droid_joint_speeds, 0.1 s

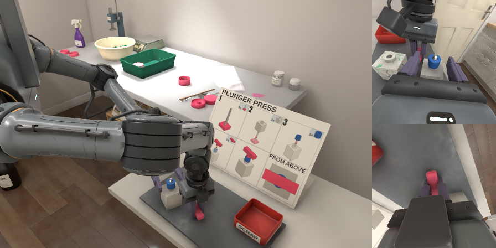R joints 98 37 -125 96 -60 3 -126, 490 -248 33, 0 -1 -100, -100 -7 0, 21. L joints 57 24 -95 94 -5 8 -125, 433 -171 96, 8 -96 -26, -100 -8 0, 67. Torso joints 540. Base. Camera 246 -804 741, 30 79 -54, 94 -35 0

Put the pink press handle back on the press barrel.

[0.36, 0.11, 0.15, 0.23, -0.33, 0.21, 0.10, 1.00, -0.12, -0.05, -0.06, -0.20, 0.08, 0.13, -0.12, 0.29, 0.001, 0.000, 0.000, 0.00]
